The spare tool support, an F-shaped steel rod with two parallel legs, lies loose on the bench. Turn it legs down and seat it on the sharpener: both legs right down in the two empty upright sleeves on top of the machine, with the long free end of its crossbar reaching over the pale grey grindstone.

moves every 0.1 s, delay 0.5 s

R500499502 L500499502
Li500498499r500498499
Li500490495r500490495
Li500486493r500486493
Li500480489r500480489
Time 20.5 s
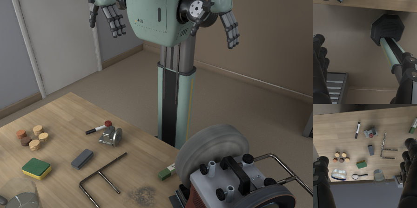C536 R453583489500600501579500438126t500425645i523574647m500574647r477574647e422504560 L549578456500600501421500562126t500576645i523426647m500426647r477426647e603508510

Li500485491r500485491
Li500487491r500487491
Li500491493r500491493
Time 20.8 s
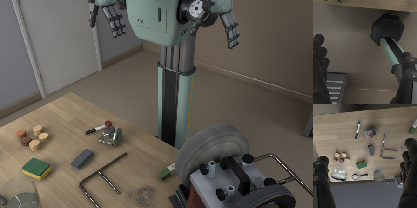C536 R453582489500600501579500438126t500425645i523574647m500574647r477574647e422504560 L549578456500600501421500562126t500576645i523423645m500426647r477423645e603508510

hold
hold
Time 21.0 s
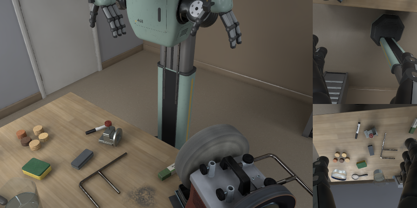C536 R453582489500600501579500438126t500425645i523574647m500574647r477574647e422504560 L549578456500600501421500562126t500576645i523412640m500426647r477412640e603508510

L499500501500499501500t500496500m500504500
L497503500500497503500t500493500m500508500
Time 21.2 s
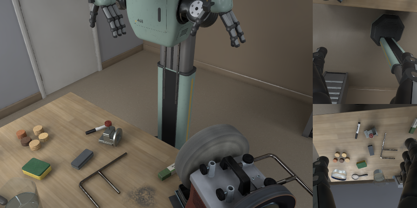C536 R453582489500600501579500438126t500425645i523574647m500574647r477574647e422504560 L549578456500600501421500562126t500576645i523401633m500426647r477401633e603508510

L495507499500494506500t500490500m500510500
L493510497499490509500t500489500m500510500
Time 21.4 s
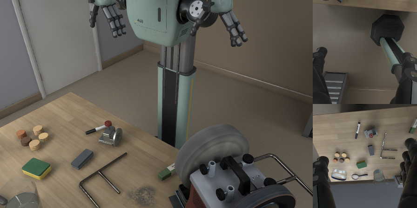C536 R453582489500600501579500438126t500425645i523574647m500574647r477574647e422504560 L549578456500600501421500562126t500576645i523398630m500426647r477398630e603508510

L490514495499486512500t500491500m500510500
L487519494500484515500t500492500m500510500e531539485
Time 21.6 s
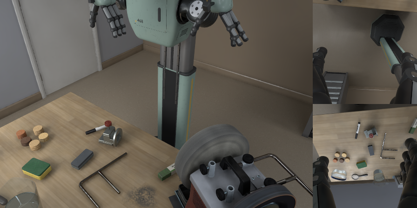C536 R453582489500600501579500438126t500425645i523574647m500574647r477574647e422504560 L549579456499600501420499560126t500573645i523398630m500429647r477398630e604508510

L484522493500482517500t500494500m500511500e532545487
L483522493500481518500t500494499m500511500e529549489
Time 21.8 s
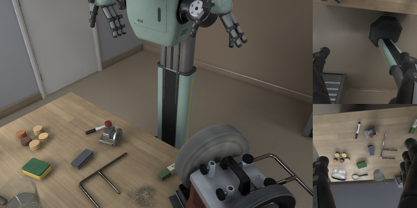C536 R453582489500600501579500438126t500425645i523574647m500574647r477574647e422504560 L548580455495600501418496558117t500569645i523398630m500434647r477398630e607511508

L483522493501480517500t500494499m500511497
L482522493503481517500t500493499m500511493
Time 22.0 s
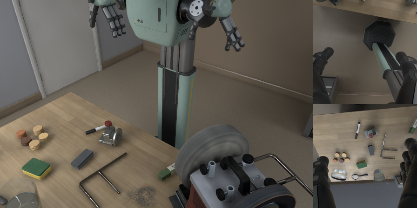C536 R453582489500600501579500438126t500425645i523574647m500574647r477574647e422504560 L545583454487599500414489549105t500563646i523398630m500440647r477398630e613518505

L482523493504482516500t500492500m500511489
L481523493505482515500t500491499m500510487
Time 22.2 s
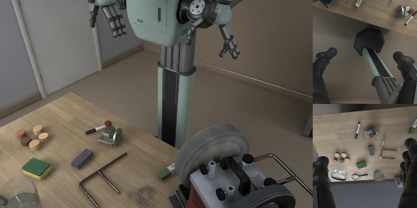C536 R453582489500600501579500438126t500425645i523574647m500574647r477574647e422504560 L542589452474597497410477536095t500559646i523398630m500447647r477398630e620528502

L481524493507482515500t500491496m500510491
L482524492507483515500t500490492m500510495
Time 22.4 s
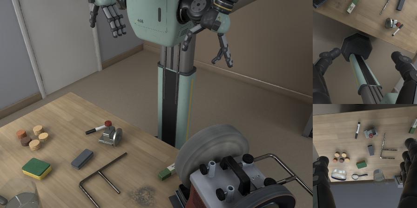C536 R453582489500600501579500438126t500425645i523574647m500574647r477574647e422504560 L538594450462592494409464522084t500555645i523398630m500454646r477398630e625539500

L481525492508483514500t500491489m500510498
L481525492509483512500t500491487m500506499
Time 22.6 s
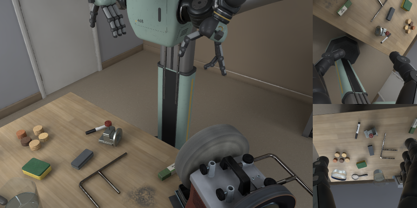C536 R453582489500600501579500438126t500425645i523574647m500574647r477574647e422504560 L533599448452587491412453509072t500552645i523398630m500462640r477398630e629548499

L480525492510484511500t500491491m500505500
L479526492511484511500t500491495m500503500
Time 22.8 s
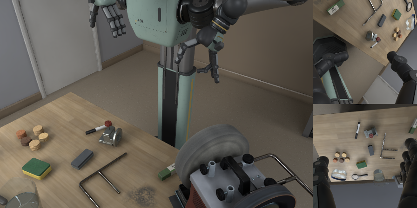C536 R453582489500600501579500438126t500425645i523574647m500574647r477574647e422504560 L529604446444582489418443494060t500546644i523398630m500468632r477398630e630553499

L479526491512485509500t500493499
L478527491513485508500t500494500
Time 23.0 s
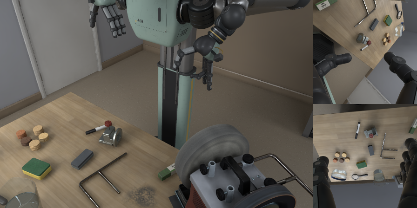C536 R453582489500600501579500438126t500425645i523574647m500574647r477574647e422504560 L524610444437576486426435480047t500539638i523398630m500474631r477398630e631556499

L477527492513485507500t500494501
L477527492514484506500t500496500i500499499m500503499r500499499
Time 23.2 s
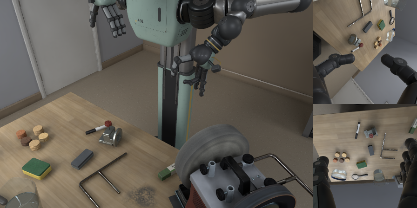C536 R453582489500600501579500438126t500425645i523574647m500574647r477574647e422504560 L519615442432572484435432466039t500533630i523398630m500477631r477398630e631558496

L477527492514484504500t500494498i500502501m500509496r500502501
L475527492514485502500t500498500i500499499m500499500r500499499
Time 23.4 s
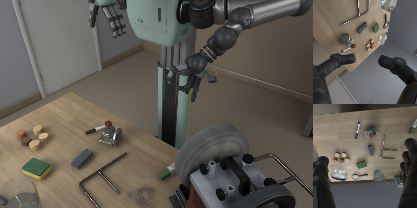C536 R453582489500600501579500438126t500425645i523574647m500574647r477574647e422504560 L514621439429568483445431452032t500529628i523398630m500479631r477398630e630560491

L475527492515485501500t500498499m500502499
L474527492515485500500t500500501i500497498m500496502r500497498
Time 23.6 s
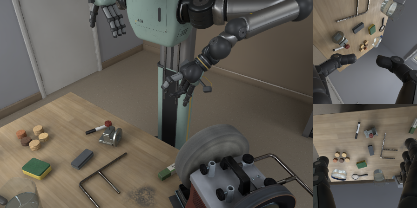C536 R453582489500600501579500438126t500425645i523574647m500574647r477574647e422504560 L509628437427566482455434439029t500526629i523398630m500479631r477398630e627563485

L473527492515484499500i500496496m500497501r500496496
L473527492515484497500i500498498r500498498
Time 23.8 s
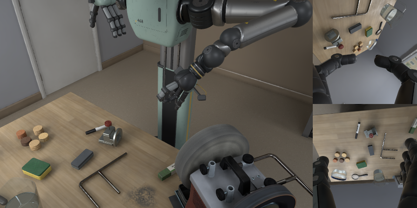C536 R453582489500600501579500438126t500425645i523574647m500574647r477574647e422504560 L503635434428566480468443425021t500522628i523401632m500484629r477401632e624567477

L474526492514484496500i500498498r500498498
L473525493513484495500
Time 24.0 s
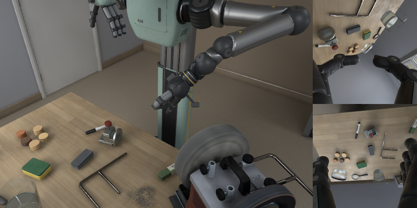C536 R453582489500600501579500438126t500425645i523574647m500574647r477574647e422504560 L497642432430568480477452415022t500522628i523400632m500482629r477400632e619572470

L472526493513483493500
L473526492513483492500e450520473
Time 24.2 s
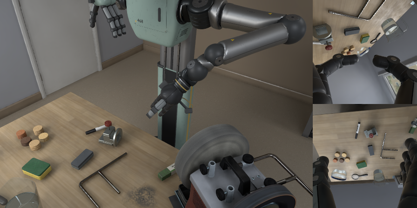C536 R453582489500600501579500438126t500425645i523574647m500574647r477574647e422504560 L491648430433572480488463408024t500522629i523399630m500480630r477399630e613578462

L472526492513482492500
L471527492513481491500
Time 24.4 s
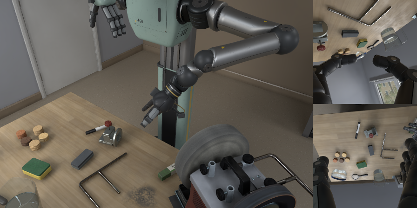C536 R453582489500600501579500438126t500425645i523574647m500574647r477574647e422504560 L485655428438576480498474404025t500522629i523398629m500480630r477398629e605584455

L472528493511481489500
L470527493510480488500
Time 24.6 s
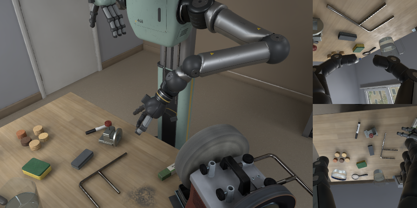C536 R453582489500600501579500438126t500425645i523574647m500574647r477574647e422504560 L481659427443580481507481402025t500522629i523397629m500480630r477397629e595590449

L470527493509480488500
L471528492509480487500
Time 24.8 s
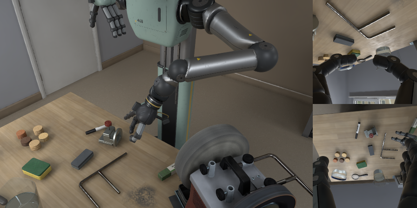C536 R453582489500600501579500438126t500425645i523574647m500574647r477574647e422503560 L473667424453586483522493403025t500522629i523397629m500480630r477397629e584593444

L473525493508481488500
L478520495506484490500
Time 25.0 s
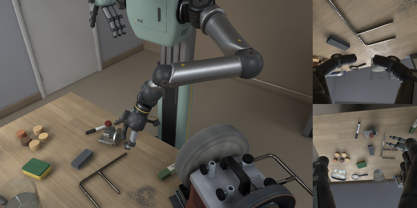C536 R453582489500600501579500438126t500425645i523574647m500574647r477574647e422503560 L469672422460590484533497405025t500522629i523397629m500480630r477397629e570597440

L485514497504489493500
L491508499502493496500e470496505
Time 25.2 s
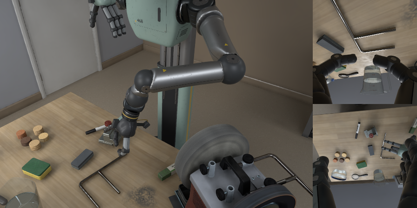C536 R453582489500600501579500438126t500425645i523574647m500574647r477574647e422503560 L462679420471595485546500411025t500522629i523397629m500479630r477397629e555600439

L496504500501496498500e482495503
L499500500
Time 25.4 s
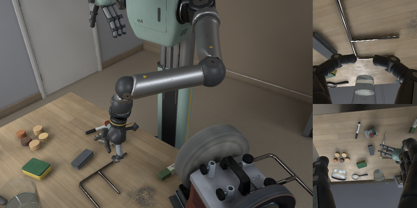C536 R453582489500600501579500438126t500425645i523574647m500574647r477574647e422503560 L456685418482598489559501419025t500522629i523397629m500479630r477397629e540602440

hold
hold
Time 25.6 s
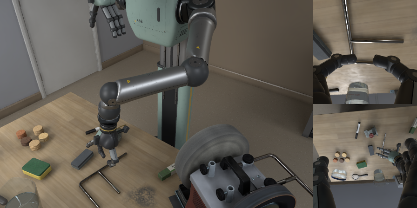C536 R452583489500600501579500438126t500425645i523574647m500574647r477574647e422503560 L453689417489599491566500425025t500522629i523397629m500479630r477397629e530602441

hold
hold
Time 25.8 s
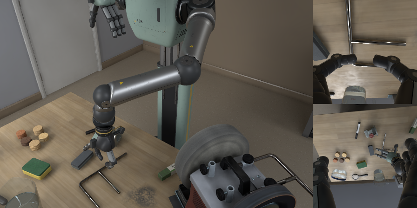C536 R453582489500600501579500438126t500425645i523574647m500574647r477574647e422503560 L452690417491599492569500427025t500522629i523397629m500479630r477397629e526601442

L500499502
L500498503
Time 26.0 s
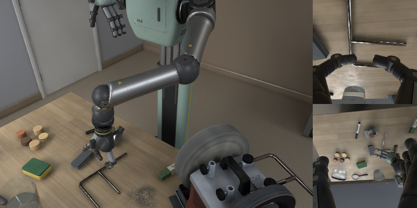C536 R453582489500600501579500438126t500425645i523574647m500574647r477574647e422503560 L452690417491599492569500427025t500522629i523397629m500479630r477397629e526601442

hold
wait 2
L498500501501500502500
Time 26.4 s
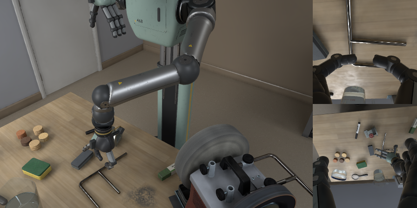C536 R453582489500600501579500438126t500425645i523574647m500574647r477574647e422503560 L452690417491599492569500427025t500522629i523397629m500479630r477397629e526601442

L494503500502500505500
L490507500504499508500
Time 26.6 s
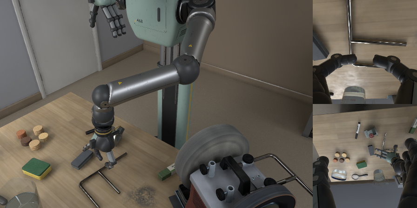C536 R453582489500600501579500438126t500425645i523574647m500574647r477574647e422503560 L451690417491599492569500427025t500522629i523397629m500479630r477397629e526601442

L486510501506499511500
L484511500507499513500
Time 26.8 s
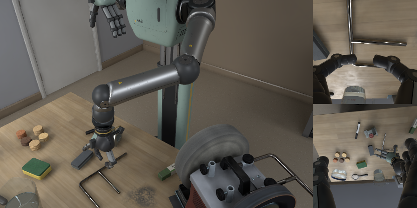C536 R453582489500600501579500438126t500425645i523574647m500574647r477574647e422503560 L452690417491599492569500427025t500522629i523397629m500479630r477397629e526601442

L484513500507499514500
L485513500506499513500
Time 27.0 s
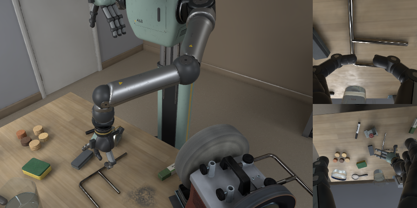C536 R453582489500600501579500438126t500425645i523574647m500574647r477574647e422503560 L450690417488599493569503427025t500522629i523397629m500479630r477397629e527602442

L487514500504499511500
L491515500502499507500
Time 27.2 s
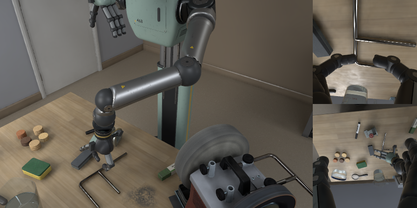C536 R453582489500600501579500438126t500425645i523574647m500574647r477574647e422503560 L447693417480598498569512428025t500522629i523397629m500479630r477397629e528604442

L496516501501500503500
L501514504
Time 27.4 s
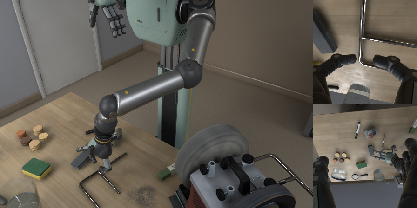C536 R453582489500600501579500438126t500425645i523574647m500574647r477574647e422503560 L443696417470595503568523430025t500522629i523397629m500479630r477397629e530607443

L505510505
L510505508
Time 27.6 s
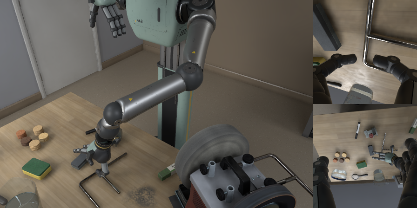C536 R453582489500600501579500438126t500425645i523574647m500574647r477574647e422503560 L440699417462592506566531432025t500522629i523397629m500479630r477397629e530610444

L515501509
L521499510501500499500
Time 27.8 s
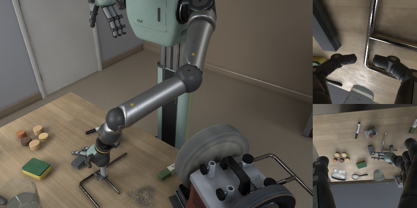C536 R453582489500600501579500438126t500425645i523574647m500574647r477574647e422503560 L439703417460591507565534432025t500522629i523397629m500479630r477397629e529612445

L524499510
L525499509501500499500
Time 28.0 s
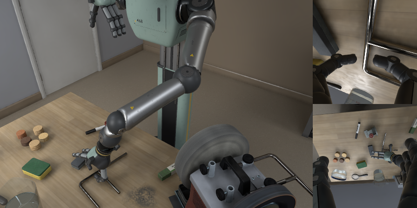C536 R453582489500600501579500438126t500425645i523574647m500574647r477574647e422503560 L439705417460591507565534432025t500522629i523397629m500479630r477397629e530613446

L525499509502501499500
L525499510
